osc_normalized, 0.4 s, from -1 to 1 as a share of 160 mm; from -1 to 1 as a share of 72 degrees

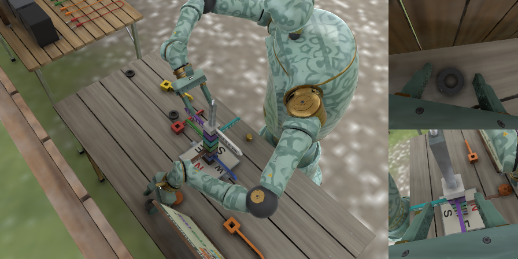R 433 142 990, -44 60 -67, 80 60 1, 68. L 626 389 743, 61 19 -77, 29 -96 0, 68. Base. Camera 457 874 1871, 0 -58 -81, -100 1 -1

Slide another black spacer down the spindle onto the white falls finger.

[0.239, -0.581, -0.146, 0.017, 0.007, -0.195, -0.23, 0.000, 0.003, -0.080, 0.000, 0.002, 0.000, 0.49, 0.000, 0.000, 0.000]
